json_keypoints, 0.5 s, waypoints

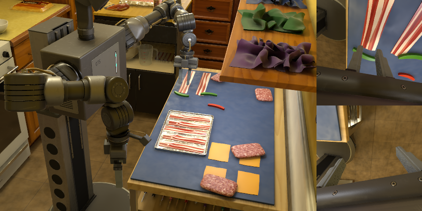R 400 -400 113, 0 0 -100, 42 -91 0, 110. L 341 371 56, 4 -25 -97, 99 15 0, 27. Base. Camera 872 -1229 916, -33 79 -51, 92 39 1
{"right": {"points": [399.3, -399.5, 232.6, 372.4, -340.5, 112.5, 426.7, -458.7, 112.8]}, "left": {"points": [336.5, 400.8, 171.6, 364.4, 374.4, 55.5, 317.5, 367.3, 55.6]}, "base": [0.0, 0.0, 0.000]}

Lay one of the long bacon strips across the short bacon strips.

{"right": {"points": [399.5, -399.3, 232.6, 372.7, -340.4, 112.4, 426.9, -458.5, 112.7]}, "left": {"points": [335.2, 401.4, 137.9, 363.9, 375.9, 21.7, 317.0, 368.8, 21.4]}, "base": [-0.1, 0.0, 0.000]}
